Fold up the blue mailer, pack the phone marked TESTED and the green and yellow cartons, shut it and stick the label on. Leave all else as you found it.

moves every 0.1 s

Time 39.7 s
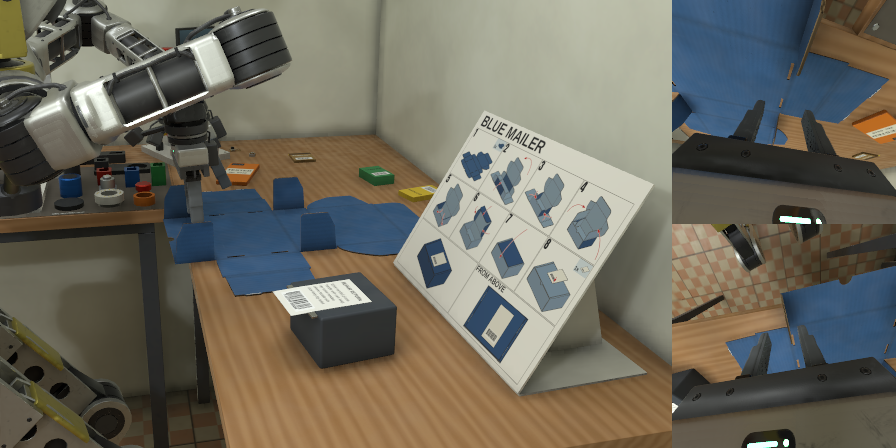C521 R444614550505600502471500596038e474536489 L449618610537592511471500596053e376546648

hold
R497508501501500497497 L501503502502500493500
R495516502502501493500 L503505503504501486500
R494519503503501491495 L503505504505501483500
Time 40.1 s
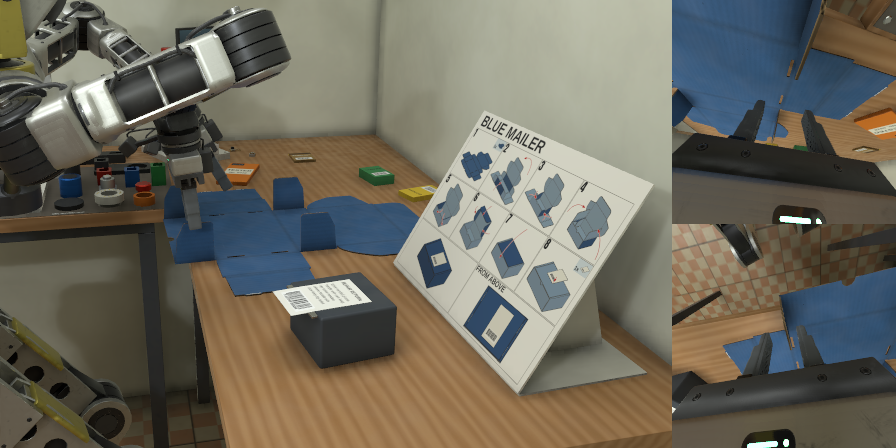C521 R443619550512599503472500596032e474537492 L449619611549586514472500596053e373548649

R495517502503501491500 L503504503505501484500
R497511501 L502502501503501490500
hold
hold
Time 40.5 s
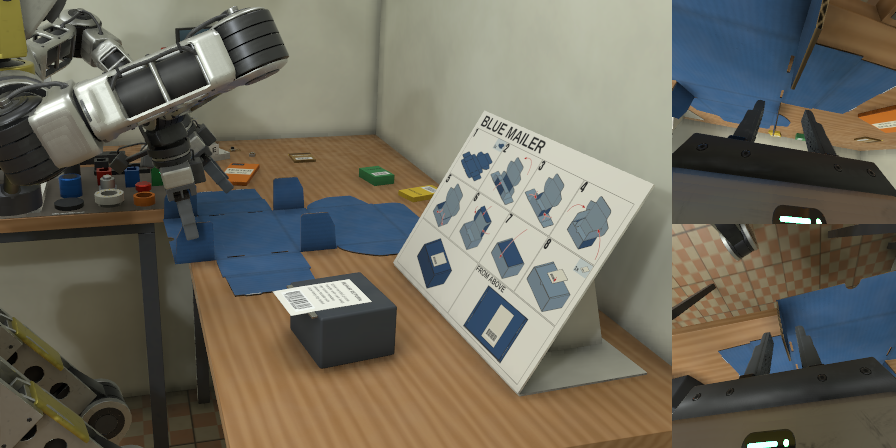C521 R442623551518598505472500596032e473537497 L450620611559579517473500596053e370552651

R500500500500500500468
hold
hold
hold
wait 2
